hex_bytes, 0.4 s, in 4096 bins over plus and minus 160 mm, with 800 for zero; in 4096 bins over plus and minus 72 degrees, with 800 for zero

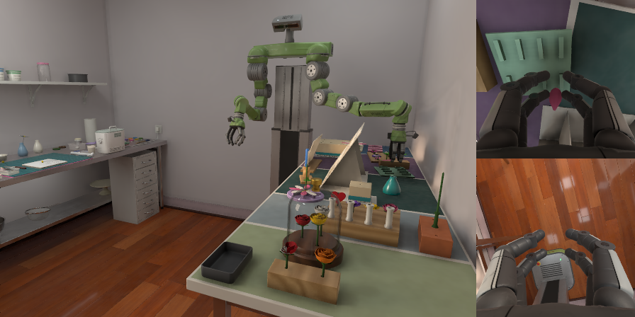R -21 321 1860, -16 93 -33, -80 8 60, 31, tips 18 -24 146, 18 23 147, -18 23 147, -18 -23 147. L 806 350 1561, 1 100 -1, -28 -1 -96, 19, tips 18 18 146, 18 -17 146, -18 -17 147, -18 18 146. Base. Camera 437, 0 22 98, 100 -1 0

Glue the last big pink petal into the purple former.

800800800800800800BF88008008008008008008008008008008008007A762C34E7E78DD92FD99800800800800800800800800800800800800800800800
